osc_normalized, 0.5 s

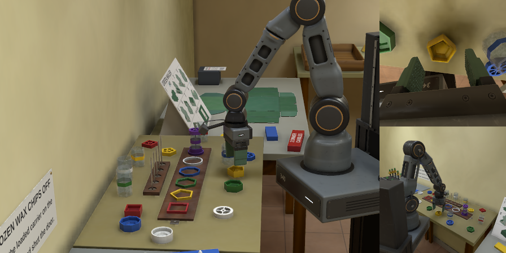R 299 -134 58, 0 0 -100, -5 -100 0, 69. Base. Camera 955 1569 758, -27 -91 -31, -95 30 -3

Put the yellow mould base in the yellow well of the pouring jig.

[0.006, -0.005, -0.245, 0.000, 0.000, 0.000, -0.47, 0.000, 0.000, 0.000]
